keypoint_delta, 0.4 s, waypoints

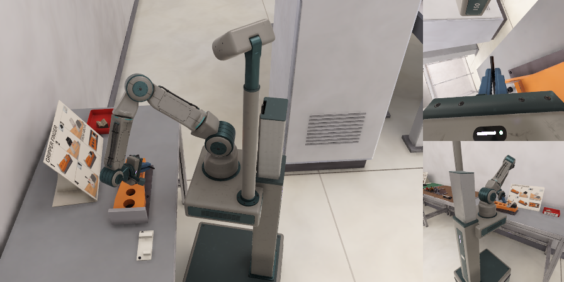R -319 1227 1249, 45 50 74, -25 86 -43, 5. Base. Camera 1356, -2 66 75, 100 4 0

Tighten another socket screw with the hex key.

R497482509420507527437497528 B500500500
